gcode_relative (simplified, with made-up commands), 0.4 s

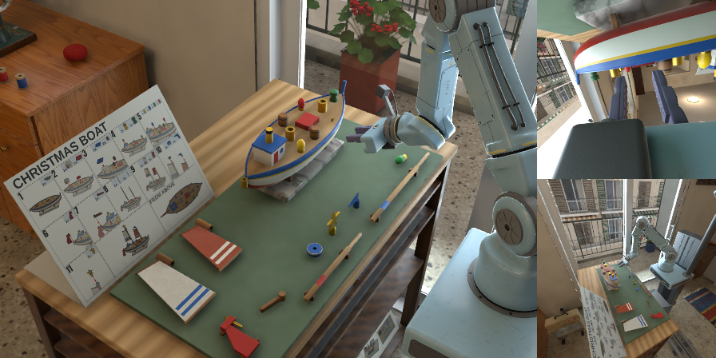R 516 -217 134, 90 -2 -44, 3 100 1, 31. Base. Camera -31 942 1054, 44 -62 -65, -82 -57 0

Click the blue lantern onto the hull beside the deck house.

G91 G1 X-33.3 Y-89.3 Z-23.5 A0.0 B5.2 C-15.4 S30.6
